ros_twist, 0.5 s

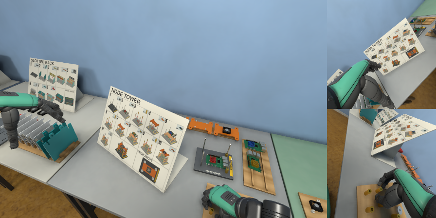R 335 -135 33, 5 4 -100, 78 62 7, 24, tips 15 27 124, 24 66 125, 7 66 125, -10 40 66, -21 39 60. L 383 371 315, 0 0 -100, -88 47 0, 96, tips 15 12 123, 21 -106 124, 4 -106 125, -13 -107 122, -28 -104 102. Base. Head 5 34. Camera 106 8 612, 80 7 -59, 9 -100 0

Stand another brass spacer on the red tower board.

right_twist: {linear: {x: 0.000, y: 0.000, z: 0.000}, angular: {x: 0.00, y: 0.00, z: 0.00}}
right_gripper: {position: 0.011}
right_thumb: {thumb_x: 0.000, thumb_y: 0.012, thumb_z: 0.000}
right_index: {index_x: 0.000, index_y: -0.018, index_z: 0.000}
right_middle: {middle_x: 0.000, middle_y: -0.017, middle_z: 0.000}
right_ring: {ring_x: 0.000, ring_y: 0.000, ring_z: 0.000}
right_little: {little_x: 0.000, little_y: 0.000, little_z: 0.000}
left_twist: {linear: {x: 0.000, y: 0.000, z: 0.000}, angular: {x: 0.00, y: 0.00, z: 0.00}}
left_gripper: {position: 0.096}
left_thumb: {thumb_x: 0.000, thumb_y: 0.000, thumb_z: 0.000}
left_index: {index_x: 0.000, index_y: 0.000, index_z: 0.000}
left_middle: {middle_x: 0.000, middle_y: 0.000, middle_z: 0.000}
left_ring: {ring_x: 0.000, ring_y: 0.000, ring_z: 0.000}
left_little: {little_x: 0.000, little_y: 0.000, little_z: 0.000}
cmd_vel: {linear: {x: 0.000, y: 0.000}, angular: {z: 0.000}}
head: {pan: 0.00, tilt: 0.00}
